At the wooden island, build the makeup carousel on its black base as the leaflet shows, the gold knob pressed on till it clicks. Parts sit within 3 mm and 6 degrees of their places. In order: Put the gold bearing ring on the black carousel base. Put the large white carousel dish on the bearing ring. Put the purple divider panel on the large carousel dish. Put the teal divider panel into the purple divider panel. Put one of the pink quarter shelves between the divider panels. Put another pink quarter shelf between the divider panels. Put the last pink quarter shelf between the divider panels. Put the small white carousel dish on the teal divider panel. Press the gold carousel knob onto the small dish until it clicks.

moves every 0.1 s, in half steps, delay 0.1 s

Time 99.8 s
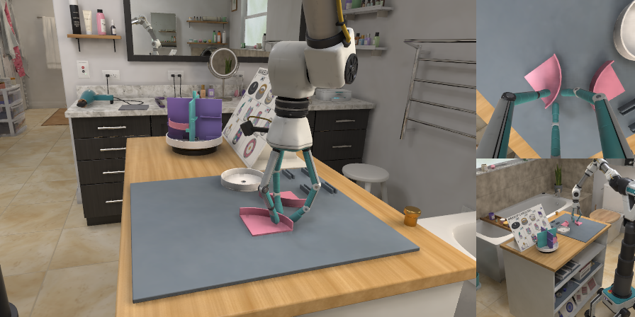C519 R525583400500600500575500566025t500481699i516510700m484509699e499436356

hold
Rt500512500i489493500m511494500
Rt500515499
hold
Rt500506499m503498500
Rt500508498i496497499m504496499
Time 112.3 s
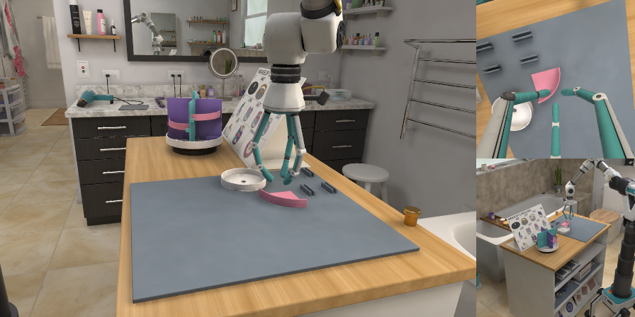C519 R526571420501600500453500412027t500480699i517510700m483510700e500430366

hold
hold
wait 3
R497498502
hold
hold
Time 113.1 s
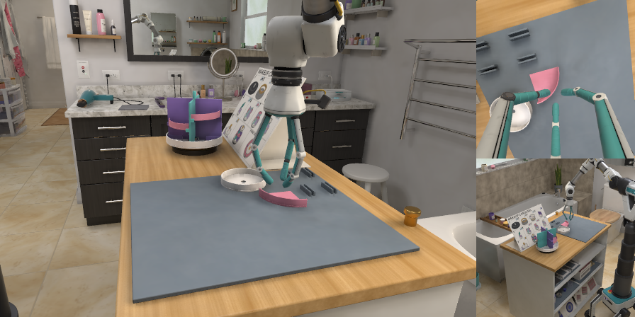C519 R525572420500600500452500412027t500480699i517510700m483510700e501430367

hold
hold
R497512500
R498528501
R500544500
R500550500
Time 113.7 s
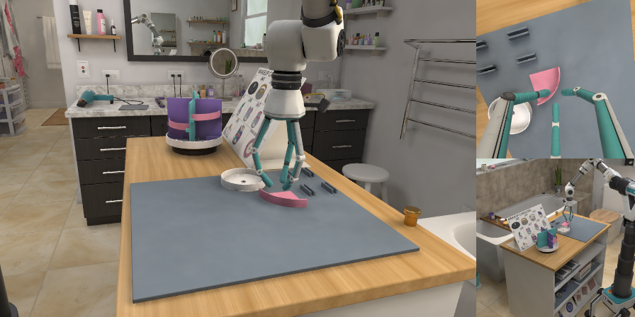C519 R525576421500600500452500412027t500480699i517510700m483510700e502433368

R499546498500498500500
R497538500
R497524500
R496512501500500500500
hold
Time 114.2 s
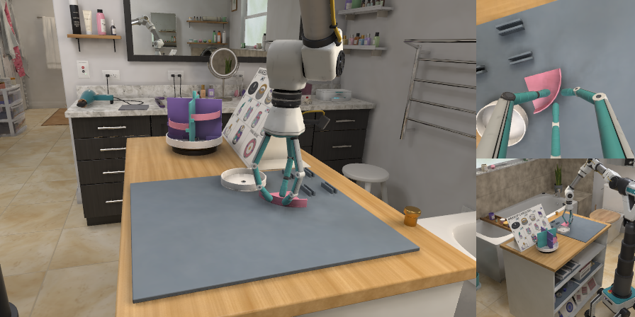C519 R526583421500600500453500412027t500480699i517510700m483510700e504438370

R497498500
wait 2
Rt500514500i488493500m512493500
hold
Rt500512499
Rt500505499m503498499
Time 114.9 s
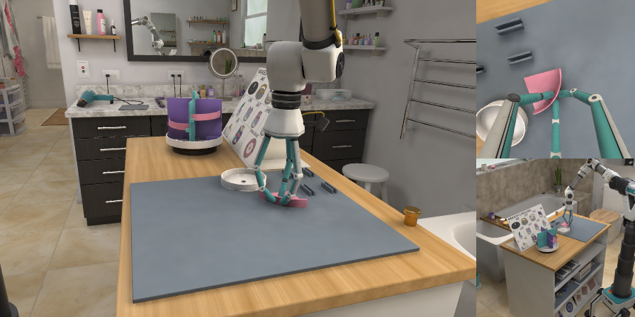C519 R526583421500600500453500412005t500492700i508505700m492505700e504438370

Rt500508498i496497498m504496498
Rt500511497i494495497m505495497
Rt500513496i493493496m507493496
Rt500514495i492491496m508491496
Rt500515494i492489495m508489495
Rt500516493i492487495m509487495
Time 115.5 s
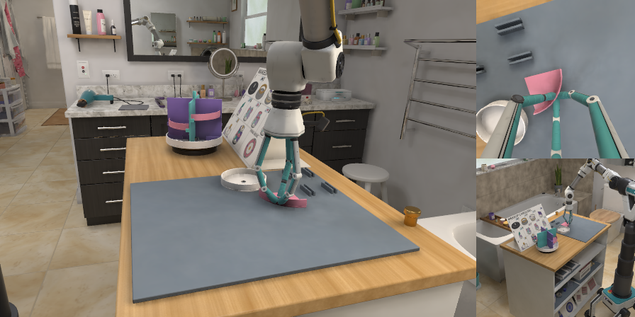C519 R526583421500600500453500412001t500495699i506505700m494505700e504438370

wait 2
R497482500
R497468500
R497458500
R494458499
R496468498
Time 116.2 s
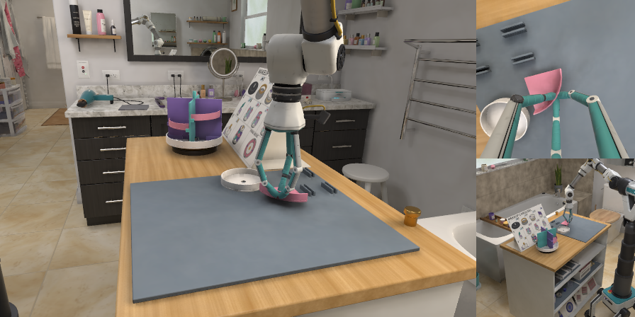C519 R526578421500600500453500412001t500495699i506505700m494505700e503435369

hold
hold
hold
hold
R488488517500508500500
R475480537500516500500
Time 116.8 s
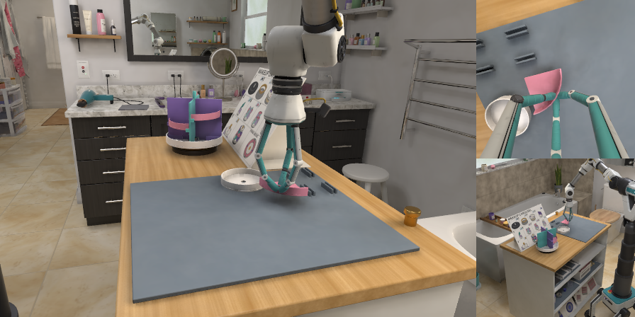C519 R526576421500600500453500412001t500495699i506505700m494505700e502433368

R459466564500528500500
R444456585500536500500
R434446601500542500500e509514526
R430440609500546500500e512524526
R427436612500548500500
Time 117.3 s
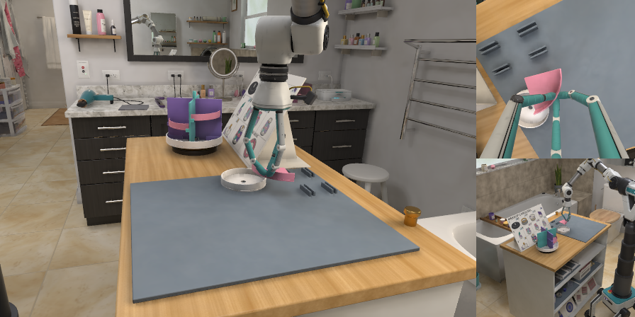C519 R517569435500600500435500424001t500495699i506505700m494505700e503434373

R428434613500550500500
R427434612498550501500
R427434612498550501500
R427436612500550500500
R430436612500550500500
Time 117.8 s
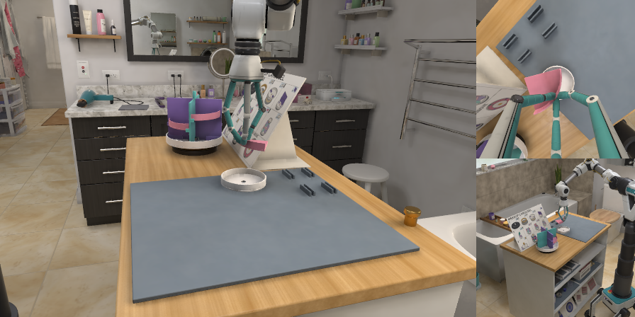C519 R503557458499600499414499449001t500495699i506505700m494505700e507445380

R430436612500550500500
R430434612500552500500
R430436612500552500500e487674601
R427436612500552500500e472648625
R424436614499550498500e463610639
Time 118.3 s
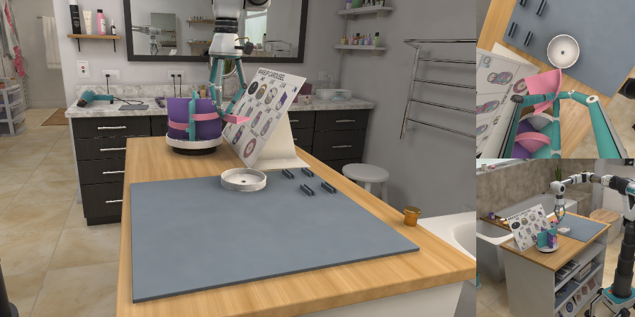C519 R490545481498600500402498482001t500495699i506505700m494505700e507478396

R422438615499550498500e459568644
R422442615499548498500e459524644
R423444617499548498500e462490635
R423446617500548500500e462468628
R423448617500550500500e458454623
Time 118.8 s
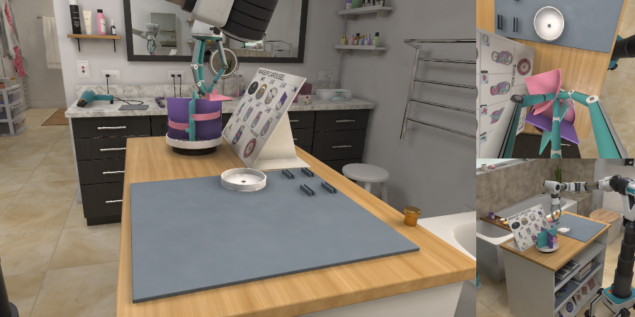C519 R476534504498600499401498515001t500495699i506505700m494505700e499485425

R423454617500550500500e453446619
R422458618502550499500e445448615
R423466620502548499500e435450615
R421472621502548499500
R421486621502550499500
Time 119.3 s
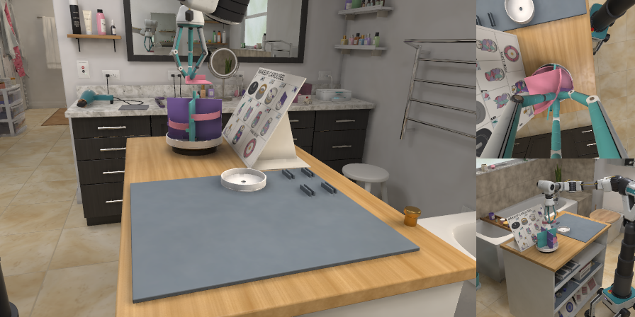C519 R461527528498600499412498547001t500495699i506505700m494505700e487475449

R423506617502548499500
R439542595500544500500
R457578566502536499500
R479606531502524499500
R498614507
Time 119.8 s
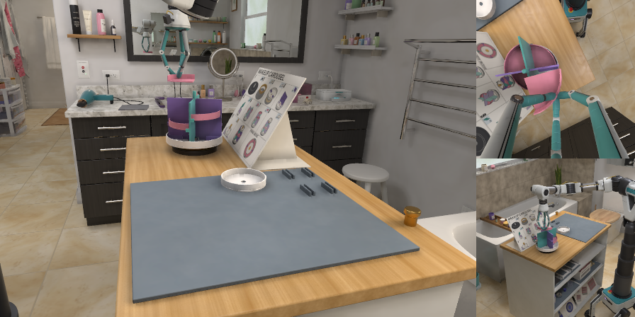C519 R449533548498600499430499571001t500495699i506505700m494505700e473477464

R504598495
R506576491
R501546492
hold
hold
